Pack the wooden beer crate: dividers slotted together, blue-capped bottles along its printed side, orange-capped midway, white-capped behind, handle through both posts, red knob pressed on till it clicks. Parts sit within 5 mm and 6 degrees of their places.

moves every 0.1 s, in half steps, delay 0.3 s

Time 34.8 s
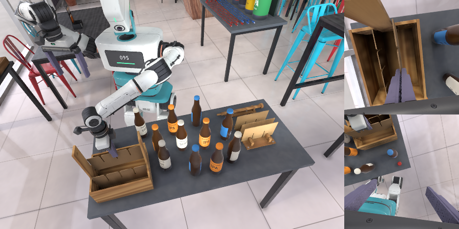C547 R379622437500600500403500522128e328571490 L419693373504600501478500597002e478606411

L503558501500500504500
L503558501500500504500
L503552501500500504500
L501540502
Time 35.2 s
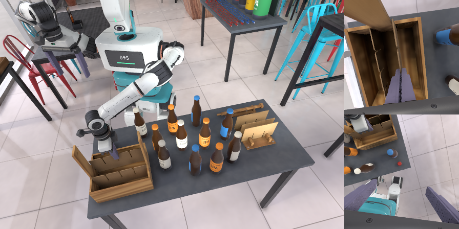C547 R379622437500600500403500522128e328571490 L419699374503600501478500598002e478608410

L501522502
hold
hold
hold
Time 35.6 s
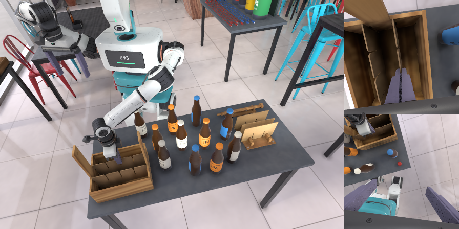C547 R379622437500600500403500522128e328571490 L419709374500600501478499597002e480614408

L501502502500500500516
hold
hold
hold
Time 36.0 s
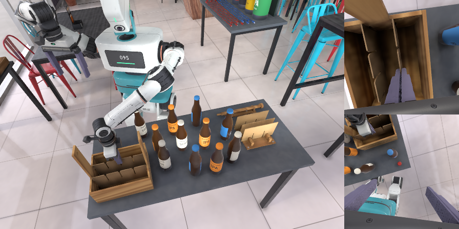C547 R379622437500600500403500522128e328571490 L419709374500600500478500597002e480614408

hold
hold
L499484498e500484504
L499456498
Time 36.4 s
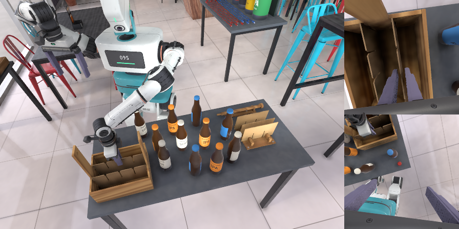C547 R379622437500600500403500522128e328571490 L420709374500600500478500597018e480614408

L507428501
L522410504
L533400508499500503500
L541400510
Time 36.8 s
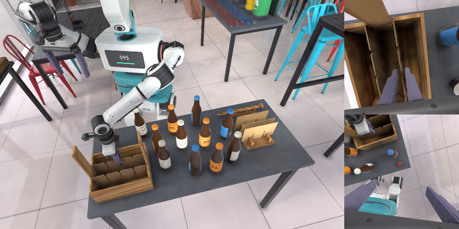C547 R379622437500600500403500522128e328571490 L420703374500600500478500597018e480611409

L546402510501502502500
L547404510e551450526
L548404511501500502500e550452528
L551406512e553458529
